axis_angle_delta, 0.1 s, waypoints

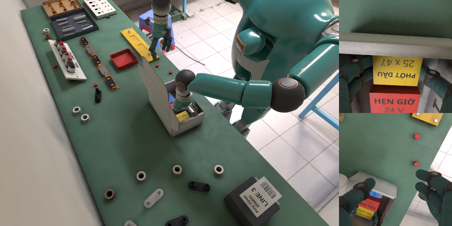R 475 -206 171, 7 0 -100, -90 -44 -6, 65, tips 0 -42 145, 12 40 147, -12 40 147. L 516 68 25, 0 0 -100, 100 1 0, 70, tips 0 46 145, 12 -41 146, -12 -41 147. Base. Camera 792 466 751, -27 -51 -82, -88 48 -1

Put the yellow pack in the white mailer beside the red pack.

right position: 0.0 0.0 -0.1; rotation: 0.19 0.52 -0.83 0.3; gripper: 6.5; thumb: 0.0 0.0 0.0; index: 0.0 0.0 0.0; middle: 0.0 0.0 0.0
left position: 0.0 0.0 -0.4; rotation: -0.15 -0.97 0.18 0.1; gripper: 5.5; thumb: 0.0 -1.0 0.0; index: 0.0 0.9 -0.1; middle: 0.0 0.7 -0.1
base: 0.0 0.0 0.0
